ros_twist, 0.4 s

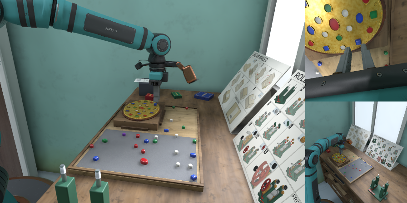R 439 545 89, 0 0 -100, -36 93 0, 22. Camera 858 -190 389, -48 80 -35, 86 52 1

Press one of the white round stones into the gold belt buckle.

twist: {linear: {x: 0.160, y: -0.053, z: -0.072}, angular: {x: 0.00, y: 0.00, z: 0.00}}
gripper: {position: 0.022}
